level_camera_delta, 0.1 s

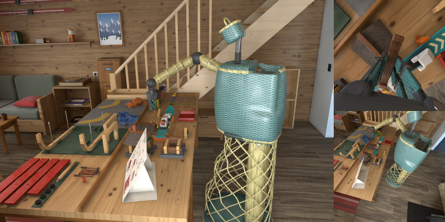R -158 757 2320, -1 100 1, 91 0 41, 21. Base. Camera 951, -1 32 95, 100 4 0

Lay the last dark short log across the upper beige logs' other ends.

R518496438499485499492 B500500500
